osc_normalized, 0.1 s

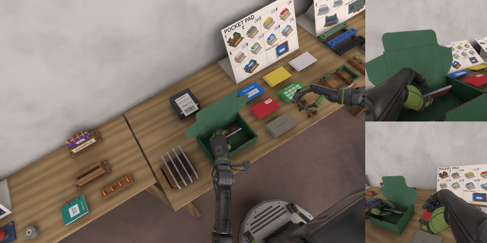R 446 -223 202, 18 74 -65, 97 0 26, 25, tips 15 27 125, 21 67 125, 4 67 125, -12 68 122, -28 69 109. L 534 62 73, 44 -58 -68, -82 4 -57, 15, tips 15 -31 124, 21 -61 125, 4 -61 125, -13 -62 122, -27 -64 109. Base. Camera 187 324 1070, 46 -12 -88, -49 -86 -15

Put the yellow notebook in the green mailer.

[0.000, 0.000, 0.000, 0.000, 0.000, 0.000, 0.48, 0.000, 0.000, 0.000, 0.000, 0.000, 0.000, 0.000, 0.000, 0.000, 0.000, 0.000, 0.000, 0.000, 0.000, 0.000, -0.026, 0.004, 0.074, 0.001, 0.076, 0.014, 0.69, 0.000, 0.000, 0.000, 0.000, 0.000, 0.000, 0.000, 0.000, 0.000, 0.000, 0.000, 0.000, 0.000, 0.000, 0.000, 0.000, 0.000, 0.000]
